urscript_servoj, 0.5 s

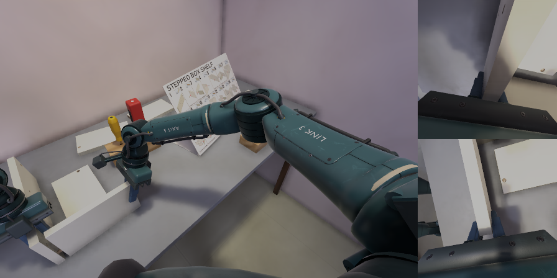R joints 81 5 -107 62 -70 59 -62, 490 65 69, -14 34 -93, 93 38 0, 18. L joints 94 47 -126 88 -73 64 55, 439 279 61, -21 -9 -97, 38 -93 0, 18. Torso joints 405. Base. Head -22 42. Camera 106 -32 580, 69 -28 -67, -37 -93 0
servoj([1.4059, 0.0832, -1.8616, 1.0805, -1.2197, 1.0242, -1.0888]) # right
rq_move(214) # right
servoj([1.6412, 0.8156, -2.1959, 1.5417, -1.2693, 1.1151, 0.9618]) # left
rq_move(213) # left
set_torso([0.405])
set_base([0.000, 0.000, 0.0000])
set_head([-0.3823, 0.7330])

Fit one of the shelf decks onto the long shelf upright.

servoj([1.3765, 0.0603, -1.8399, 1.0627, -1.1999, 1.0016, -1.0987]) # right
rq_move(255) # right
servoj([1.6271, 0.8287, -2.1750, 1.5491, -1.2520, 1.0659, 0.9704]) # left
rq_move(255) # left
set_base([0.000, 0.000, 0.0002])
